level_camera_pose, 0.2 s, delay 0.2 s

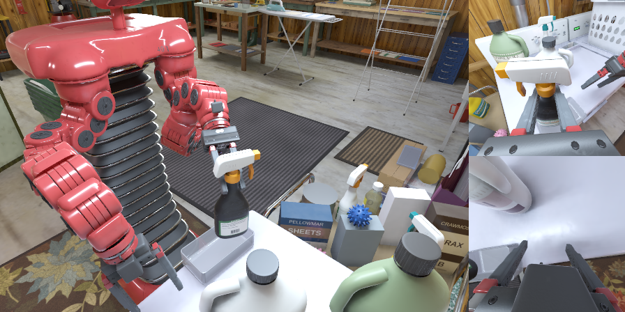R -152 561 328, 34 94 -8, -85 26 -46, 80. L -3 413 489, 26 51 -82, -95 -1 -30, 28. Camera 1542, 0 56 83, 100 0 0
R462640332534594492415526454080 L499603372526551418405499470028

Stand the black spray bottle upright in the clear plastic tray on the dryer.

R462640332533594492415526454080 L491603368529550419406500466018
